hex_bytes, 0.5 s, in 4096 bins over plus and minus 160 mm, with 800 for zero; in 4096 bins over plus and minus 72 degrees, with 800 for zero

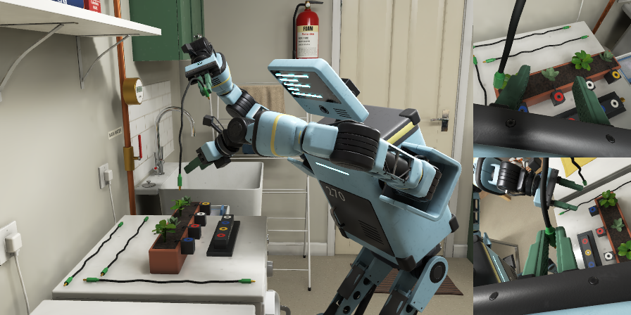R -102 94 1434, 13 63 -77, -94 33 11, 11. L -125 304 1254, -68 57 46, 58 4 81, 55. Base. Camera 1447, 0 22 98, 100 2 0

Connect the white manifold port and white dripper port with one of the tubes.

84A7427DB84281F81BFFF7FD8008108008008007EF800800800
